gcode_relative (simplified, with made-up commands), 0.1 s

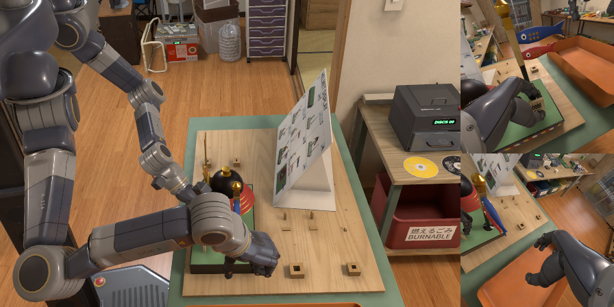R 420 -440 246, -19 5 -98, 96 24 -17, 60, tips 15 9 124, 24 84 126, 7 84 125, -10 40 66, -22 39 59. L 353 -219 107, -7 -46 -88, -97 24 -4, 20, tips 15 -29 124, 24 -64 125, 7 -64 125, -10 -41 62, -21 -39 57. Base. Camera 310 -951 975, 13 77 -63, 98 -19 -3

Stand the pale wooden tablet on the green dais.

T1 G91 G1 X0.0 Y0.0 Z0.0 A0.0 B0.0 C0.0 S60.0
T2 G91 G1 X-0.5 Y-2.1 Z8.3 A0.0 B0.0 C0.0 S20.3
